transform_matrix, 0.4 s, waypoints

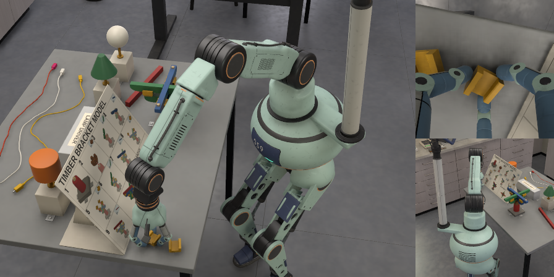R 568 138 15, 1 0 -100, 42 -91 0, 35, tips 0 -24 146, 22 12 146, -24 13 146. Base. Camera 955 967 1225, -42 -60 -68, -82 58 -1
matrix: 0.907 0.421 0.007 0.568 0.421 -0.907 0.003 0.138 0.007 0.000 -1.000 0.015; gripper: 0.035; thumb: 0.000 -0.024 0.146; index: 0.022 0.012 0.146; middle: -0.024 0.013 0.146
base: 0.000 0.000 0.000

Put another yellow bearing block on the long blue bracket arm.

matrix: 0.907 0.421 0.007 0.568 0.421 -0.907 0.003 0.138 0.008 0.000 -1.000 0.022; gripper: 0.020; thumb: 0.000 -0.020 0.144; index: 0.014 0.009 0.143; middle: -0.016 0.010 0.143
